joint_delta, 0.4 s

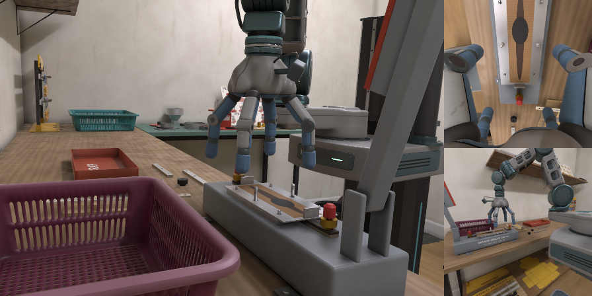R joints 15 -56 15 111 0 55 94, 488 186 129, -1 -1 -100, 59 -81 0, 148, tips 0 -83 157, 83 0 158, 0 83 157, -84 0 157. Torso joints 533. Camera 871 664 230, -54 -83 -15, -84 54 3

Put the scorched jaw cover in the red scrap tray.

R431532575422500498536500t500500500i500500500m500500499r500500500
